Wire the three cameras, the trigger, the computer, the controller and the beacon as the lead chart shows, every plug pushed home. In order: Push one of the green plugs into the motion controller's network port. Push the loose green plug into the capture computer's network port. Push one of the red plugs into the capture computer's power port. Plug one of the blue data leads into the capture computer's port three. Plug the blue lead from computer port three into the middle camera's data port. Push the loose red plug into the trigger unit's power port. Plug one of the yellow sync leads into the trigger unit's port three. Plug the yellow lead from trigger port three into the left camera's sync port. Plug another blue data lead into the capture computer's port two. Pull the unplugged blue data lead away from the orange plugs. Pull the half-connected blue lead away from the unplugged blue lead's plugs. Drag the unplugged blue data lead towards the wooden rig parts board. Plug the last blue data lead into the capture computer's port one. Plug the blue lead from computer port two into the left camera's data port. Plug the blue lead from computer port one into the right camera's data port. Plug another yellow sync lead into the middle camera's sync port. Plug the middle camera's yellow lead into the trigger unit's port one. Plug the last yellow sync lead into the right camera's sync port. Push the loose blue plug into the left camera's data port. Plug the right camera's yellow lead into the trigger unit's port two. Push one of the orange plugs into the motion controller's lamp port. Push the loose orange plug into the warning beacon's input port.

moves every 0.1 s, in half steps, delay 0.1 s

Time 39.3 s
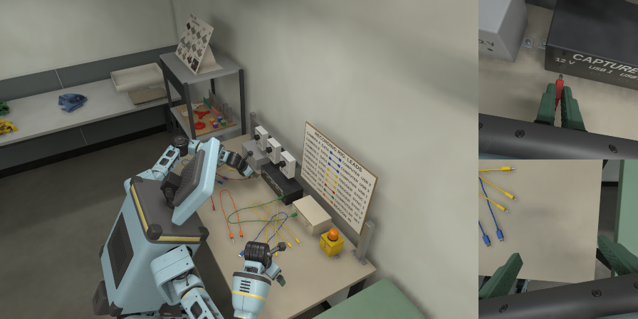C538 R519782428526594523566500425110e481764351 L512816609557577528544500410010e407761613

hold
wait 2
L510504505
L519508510498502501500
L521506509
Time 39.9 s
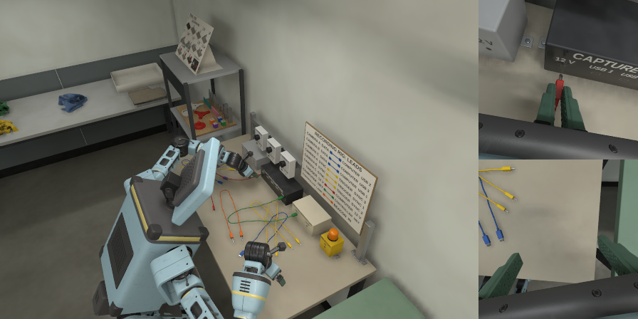C538 R518782428526594523566500425110e481764351 L513817609557577528544499410010e409762613

L518502509
L518502509
L519502510502500499500
L523504512503500495500
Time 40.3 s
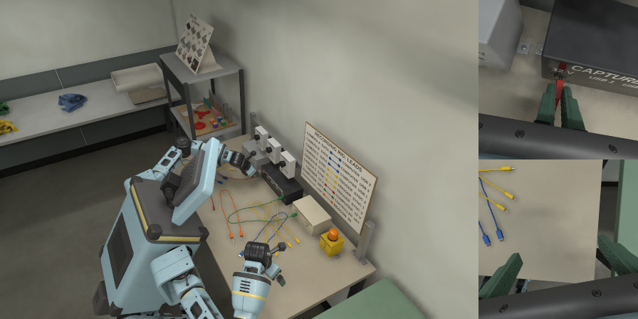C538 R518782428526594523566500425110e481764351 L516817611557578527543499410010e411762612

L526506515
L522506513
hold
hold
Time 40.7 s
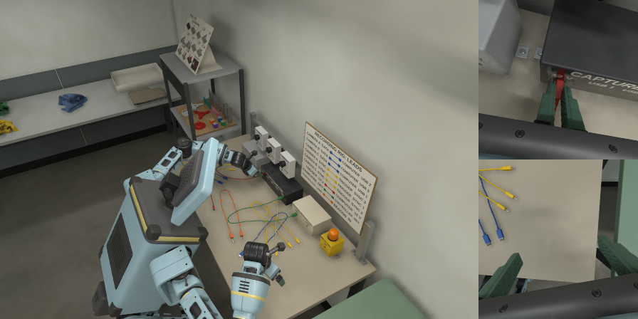C538 R518782428526594523566500425110e481764351 L518817612558577527543499410010e412763611

L511502507
L504500505
L501500502500500500500
L497498500
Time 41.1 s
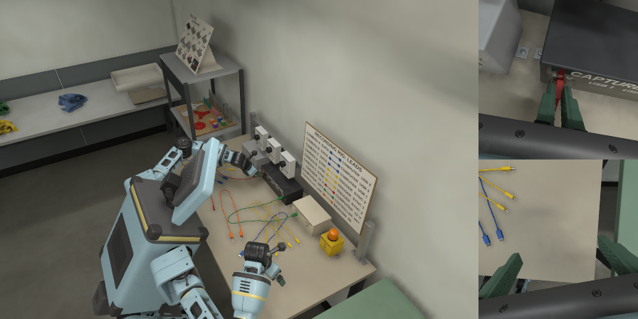C538 R519782428526594523566500425110e481765351 L518817612558577527543499410010e412763612

hold
hold
hold
L499498498500500500516
hold
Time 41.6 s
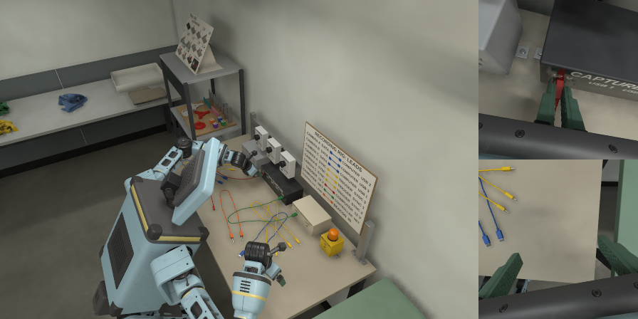C538 R519782428526594523566500425110e481764351 L518817612558577527543499410015e411763612

hold
hold
L496496498
L486486493
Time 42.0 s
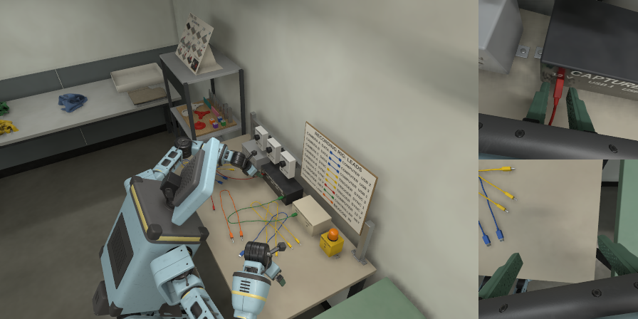C538 R519782428526594523566500425110e481764351 L517817611558577527543499410026e411763612

L475474489e477480507
L469466485
L469468485
L477480488
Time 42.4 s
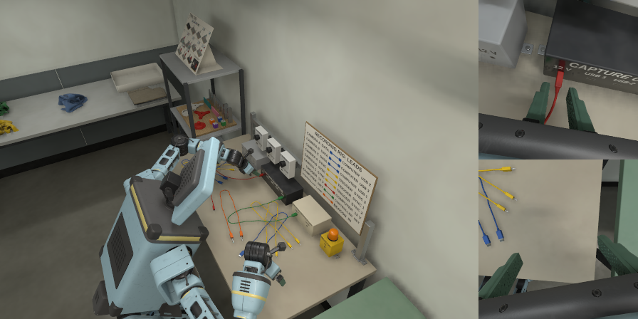C538 R518782428526594523566500425110e480764351 L511811609558577527543499410026e406759614

L488488495
hold
L500498500
hold
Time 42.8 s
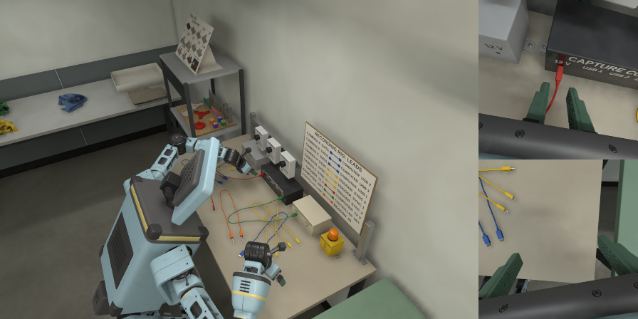C538 R519782428526594523566500425110e480764351 L509809608558577527543499410026e404759614

hold
R500514500 L498494488500506500505
R498528501 L498488476501514502500
R498542501 L499488459501526502500
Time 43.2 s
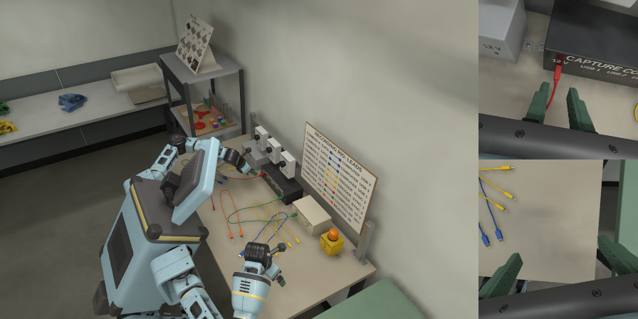C538 R518785429526594523566500425110e479765350 L509808605559577525539500408031e404758614

R500550503 L502496446500534500500
R498542504 L502500441499538498500
R498526501 L502500438500540500500e497498500
R500512500 L501500439500540500500e502496499
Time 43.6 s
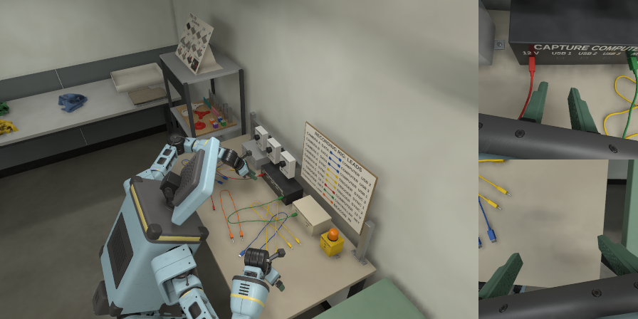C538 R518794429526594523566500425110e477766349 L509807593563577509513500401031e402758614

L501500439500538500500e500500500
L499500440497538500500e504504499
L499502440498538501500e509504498
L501500439500538500500e509502498
